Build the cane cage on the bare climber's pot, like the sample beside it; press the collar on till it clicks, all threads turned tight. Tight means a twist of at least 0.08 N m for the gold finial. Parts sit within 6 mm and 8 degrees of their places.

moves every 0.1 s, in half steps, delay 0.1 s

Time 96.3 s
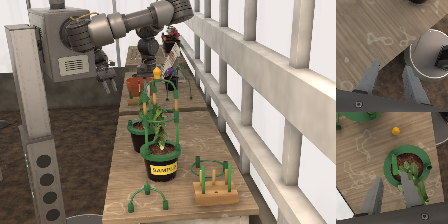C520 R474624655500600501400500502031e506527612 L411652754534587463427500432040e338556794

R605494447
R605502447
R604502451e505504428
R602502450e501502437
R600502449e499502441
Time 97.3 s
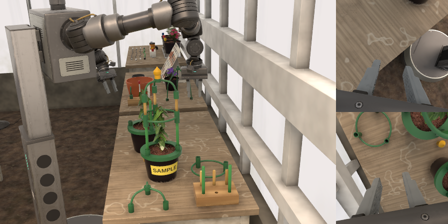C520 R523624628499600501400499503036e509528574 L411652754534587463427500432040e338556794

R544528401
R528532394e485532424
R515536393e479534417
R500538392
R488538395
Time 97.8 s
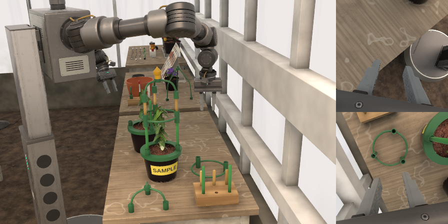C520 R533631602499600501400499503036e505535555 L411652754534587463427500432040e338556794

R480538394498502499500e460538409
R477540395
R477542395
R477542395e449534422
R478540397
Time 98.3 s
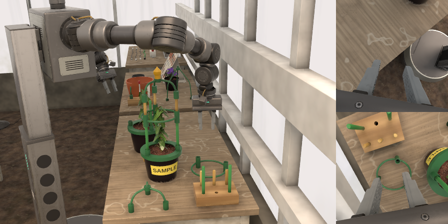C520 R529641575500600500400500503036e495543534 L411652754534587463427500432040e338555794

R478540399
R480552409
R485564424
R490564452
R495552481
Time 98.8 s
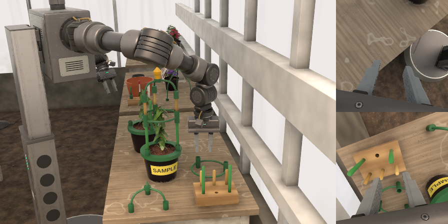C520 R524654551500600500400500503036e484550520 L411652753534587463427500432040e338556794

R499532497
hold
hold
hold
hold
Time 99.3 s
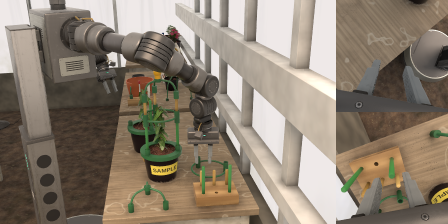C520 R523661549500600500400500503036e485553521 L411652754534587463427500432040e338556794

R500514500
R502530501501498498500
R500542500
R500544500
R500540500
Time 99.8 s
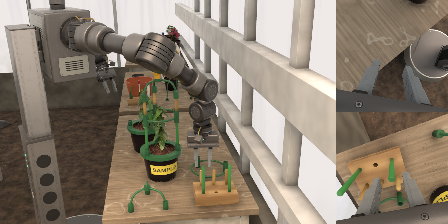C520 R523666549500600500400500503036e486555522 L411652754534587463427500432040e338556794

R500530500500500500464e505522509
R500518500
R500510500
hold
hold
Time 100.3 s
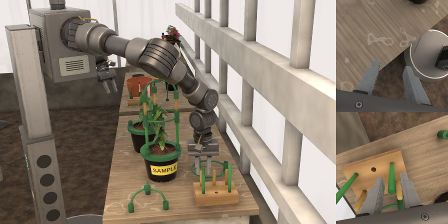C520 R523673549500600500400500503021e488559525 L411652754534587463427500432040e338556794

hold
hold
hold
R498474499
R497444501
R500412504
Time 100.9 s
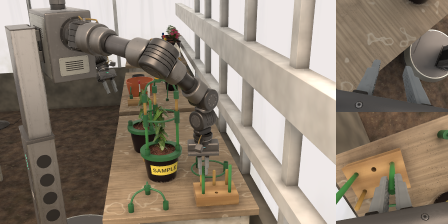C520 R523672549500600500400500502011e487558524 L411652754534587463427500432040e338556794

R498396510499498502500
R500390526499492502500
R501394544500488500500
R503398560500484500500
R502400566499482502500
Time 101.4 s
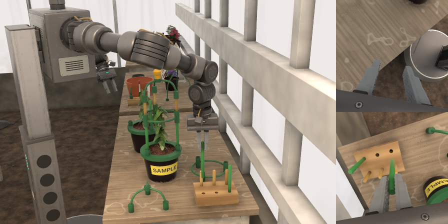C520 R523647554501600501400501498011e482550518 L411652753534587463427500432040e338556794

R503400569499482502500e527462529
R501400570499482502500e530450532
R500402572500480500500e529434539
R497408573499480502500e529424545
R495410578499482502500e529420554
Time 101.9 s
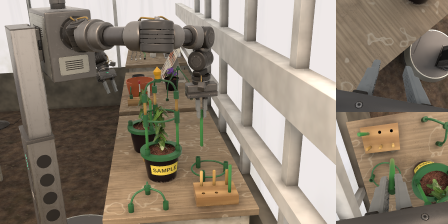C520 R524622571501600500402501482011e488540524 L411652753534587463427500432040e338556794

R493416584499482502500e526412561
R486426590500480500500e525422565
R483434597500478500500e521424572
R476446603502478501500e520430580
R472456607502480501500e519438584
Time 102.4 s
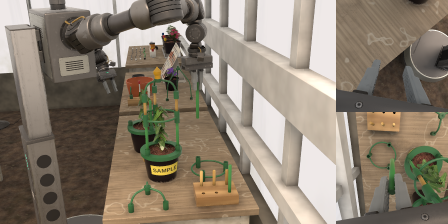C520 R521602592501600500406500466011e494520540 L411652754534587463427500432040e338556794

R468466610502480501500
R466478611500480500500
R463488613500480500500
R460494614502482501500e517476598
R459498613502482501500
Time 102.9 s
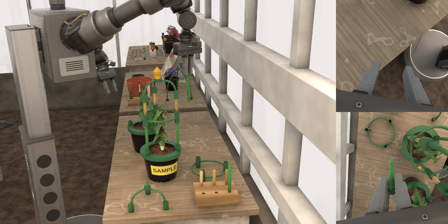C520 R513594620501600499414500450011e500508563 L411652754534587463427500432040e338556794

R457500612502482501500
R456506608500482500500
R453514606500482500500e501498609
R449524604500480500500e497504610
R446532601502480501500e494512606
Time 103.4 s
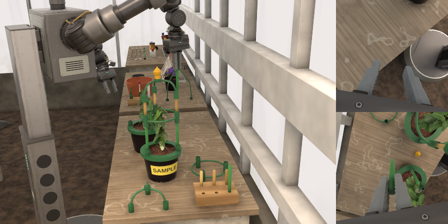C520 R502595648500600500423500437011e502505590 L411652754534587463427500432040e338556794

R442542595502480501500
R441548588502482501500
R438560580500482500500
R439564576500482500500
R436568573502482501500
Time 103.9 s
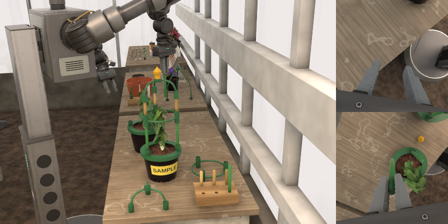C520 R488606671500600499434500425011e500511617 L411652754534587463427500432040e338556794

R438570569502482501500
R444578559501484498500
R453584550501486498500
R471576531
R488560512
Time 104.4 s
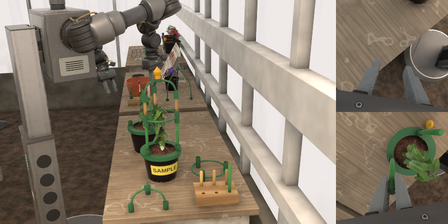C520 R473625688500600499446500416011e494526638 L411652754534587463427500432040e338556794

R500532500
R502512496
R501500498
hold
hold
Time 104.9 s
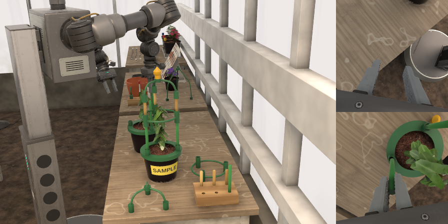C520 R472634689500600500447500415011e493533641 L411652753534587463427500432040e338556794

R502506501
R504516502
R503524499
R502526501
R500528500
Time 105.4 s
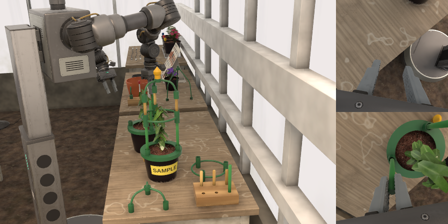C520 R472636689500600500447500415011e493535642 L411652754534587463427500432040e338556794

R500528500
R501522498
R500514500500500500519
hold
hold
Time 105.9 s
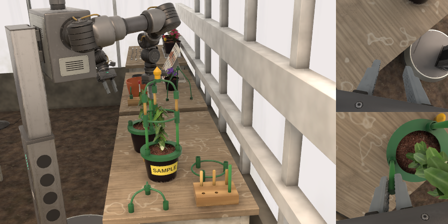C520 R472642690500600500447500415011e493539643 L411652754534587463427500432040e338556794

R501498498
R501498498
hold
R500500500
hold
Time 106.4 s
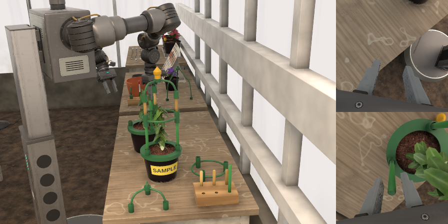C520 R472642689500600500447500415030e493540643 L411652754534587463427500432040e338556794

hold
hold
hold
hold
hold
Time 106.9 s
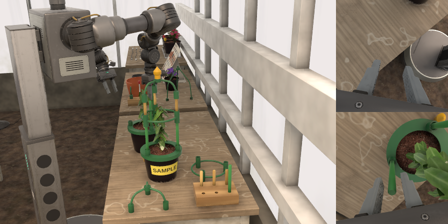C520 R472642690500600500447500415030e493540643 L411652754534587463427500432040e338556794

hold
hold
hold
hold
hold
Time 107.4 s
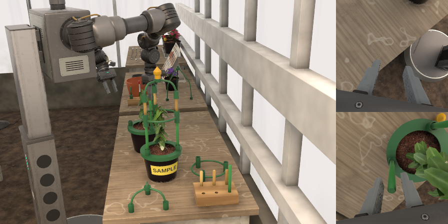C520 R472642690500600500447500415030e493540643 L411652754534587463427500432040e338556794

hold
hold
R500474500
R501446498e499452491
R504414495
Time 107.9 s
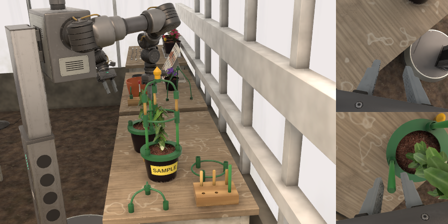C520 R472641690500600500447500415030e493539643 L411652754534587463427500432040e338556794

R508402486500502500506
R531420459499510502500
R555452432499516502500
R572482413499520502500
R579496407500520500500e541488402
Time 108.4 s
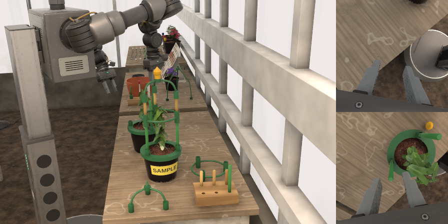C520 R477622683500600500442500419036e497524632 L411652754534586463427500432040e338556794

R577502407500522500500
R573502409500522500500
R571502409500522500500
R574502408500520500500
R575504406500520500500e513498403
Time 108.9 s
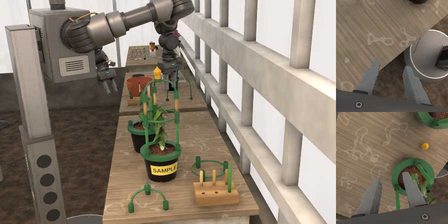C520 R496622660500600501428500431036e507523606 L411652754534587463427500432040e338556794

R571508404498522499500
R567510403498522499500
R563512403500522500500
R561516402500522500500
R557520401500522500500
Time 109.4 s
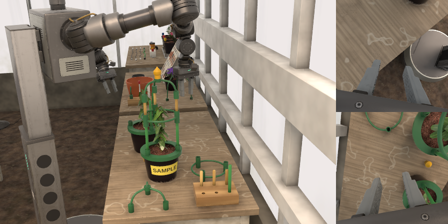C520 R514624635500600500416500445036e509525581 L411652754534587463427500432040e338556794

R555522397498522499500e492534412
R552524398498522499500e488534415
R548528397500522500500e484530419
R545532395500522500500
R540536395499520497500e480538430
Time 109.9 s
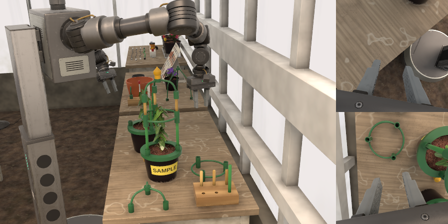C520 R528630610499600500407500463036e507533559 L411652754534587463427500432040e338556794

R537538392498520499500e478542434
R535538393500522500500e476534438
R536538396500522500500e478528449
R534540395499522497500e476536449
R534540395499520497500
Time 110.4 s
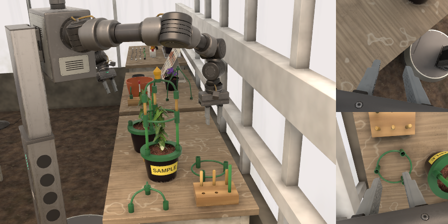C520 R538639583499600500402499481036e501541543 L411651753534587463427500432040e338555794

R534538395500522500500
R533542397500520500500
R532552405500520500500
R527562422499516497500
R517566451498510499500
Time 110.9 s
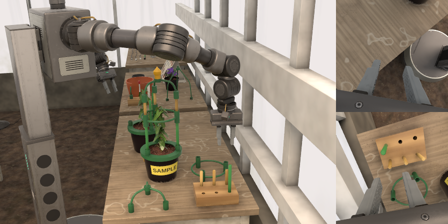C520 R546650557499600501400499499036e497549536 L411652753534587463427500432040e338555794

R507556479
R502534496
hold
hold
hold
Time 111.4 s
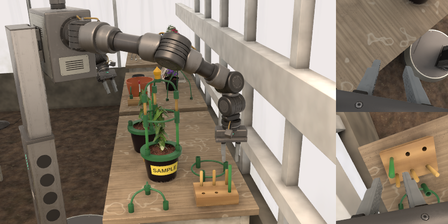C520 R548661550500600500400500503036e499556539 L411652754534587463427500432040e338555794

hold
R500516500
R500530500
R500542500
R502544501
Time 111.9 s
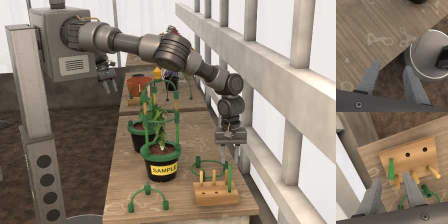C520 R548664550500600500400500503036e499558540 L411652754534587463427500432040e338555794

R500540500
R500530500501500498464
R500518500
R500510500
hold
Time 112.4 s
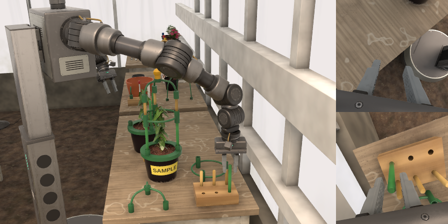C520 R548673550500600500400500503021e500564543 L411652754534587463427500432040e338555794

hold
hold
hold
R500476500
R500446500
R500410500
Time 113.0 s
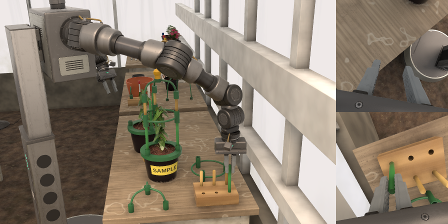C520 R548672550500600500400500503011e500563543 L411652754534587463427500432040e338555794

R497394503
R492386518
R486392538
R478410562
R468428584
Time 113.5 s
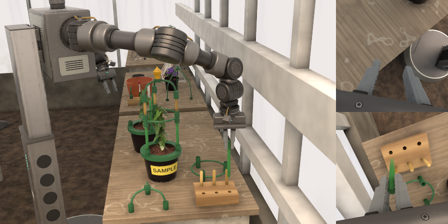C520 R547647554501600500400501503011e496549534 L411652753534587463427500432040e338555794

R463442597
R462448604e516470529
R464450604e521464537
R462450605e522458544
R462450604e524456551
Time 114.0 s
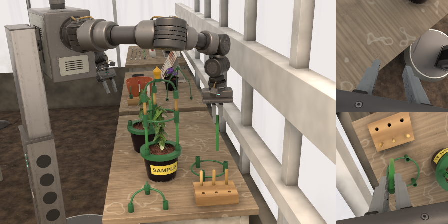C520 R538631577501600500400501503011e498541537 L411652754534587463427500432040e338556794

R461450601e523452558
R461450601e524456562
R461450603e520448570
R457448601e517448572
R450450598e512450568
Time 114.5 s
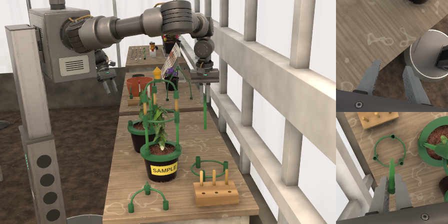C520 R529618603501600500400501503011e503530552 L411652754534587463427500432040e338556794

R440450594e507446570
R436452588e502446566
R431450581e499452569
R423452578e497460564
R419452574e495460563
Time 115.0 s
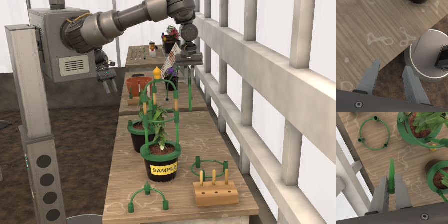C520 R514606626501600500400501503011e505517570 L411652754534587463427500432040e338556794

R414454570e487450566
R411456566e478440573
R409458566e474444572
R407458565e474454572
R407460565e473460573
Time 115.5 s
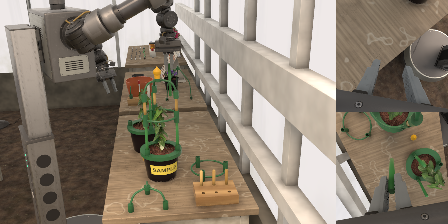C520 R492594644501600500400501503011e501504587 L411652754534587463427500432040e338556794

R407464565e471464579
R406468567e466466581
R406470567e460470583
R404474568e463482587
R401484564
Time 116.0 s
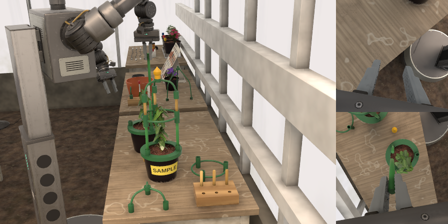C520 R469586661501600500400501503011e492494608 L411652754534587463427500432040e338556794

R401500558
R411532545
R424566531
R453596515501500503500
R481612505e509578560
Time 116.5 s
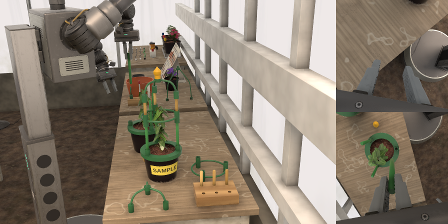C520 R445590674501600499400501503011e483496631 L411652754534587463427500432040e338556794

R498620499e515586552
R503618499
R501616498
R501612498
R500590500
